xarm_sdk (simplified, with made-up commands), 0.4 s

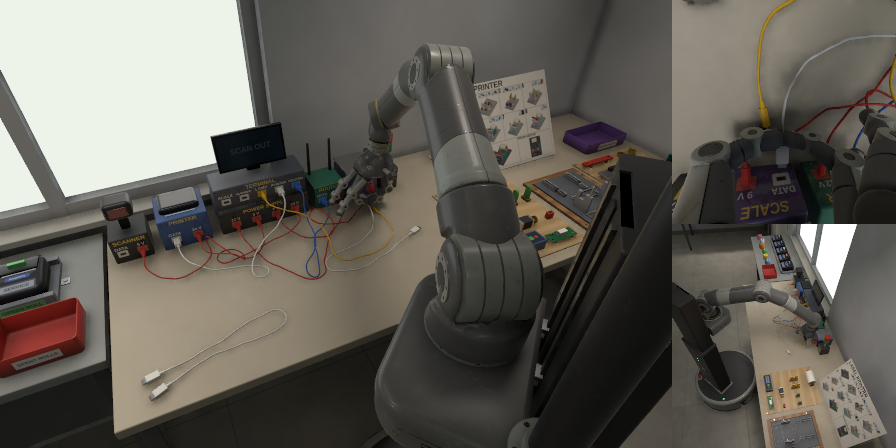R 454 -533 33, 9 17 -98, 63 75 19, 0, tips 0 -13 159, 30 104 171, 0 7 161, -30 104 171. Base. Camera 54 460 816, 35 -69 -63, -90 -44 -2
arm.set_servo_cartesian([454.2, -533.2, 32.9, 169.2, -2.0, 140.5])
arm.set_gripper_position(0)
arm.move_thumb(0.0, -13.0, 158.6)
arm.move_index(30.3, 104.0, 171.0)
arm.move_middle(0.0, 7.1, 161.1)
arm.move_ring(-30.3, 104.1, 171.3)
base.move(0.0, 0.0, 0.0)

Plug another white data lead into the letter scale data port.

arm.set_servo_cartesian([462.0, -540.3, 35.1, 167.0, -3.1, 139.5])
arm.move_thumb(0.0, -9.3, 156.0)
arm.move_index(30.3, 103.9, 172.0)
arm.move_middle(0.0, 1.2, 157.6)
arm.move_ring(-30.3, 104.8, 170.7)
base.move(0.1, 0.0, 0.0)
